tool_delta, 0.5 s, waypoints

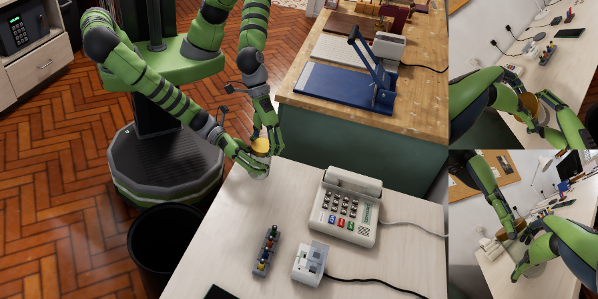R 154 822 850, 90 41 -11, -2 -23 -97, 70, tips 13 0 146, 24 85 144, 6 86 144. L 141 746 841, -1 100 0, -57 0 82, 67, tips 15 -1 145, 22 -82 144, 6 -83 144. Camera 1621, 3 68 74, 100 -4 0

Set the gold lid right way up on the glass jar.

R499500500500500499484t501524503i498480497m500488498 L498501505499499558485t502471503i498520496m500510498
